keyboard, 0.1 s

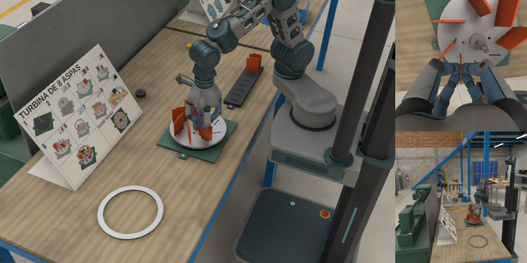R 14 956 1072, 0 100 0, 98 0 18, 4, tips 0 -12 156, 11 0 157, 0 11 157, -12 0 156. Base. Camera 1070, 0 68 73, 100 1 0

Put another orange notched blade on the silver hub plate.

> f3 x4
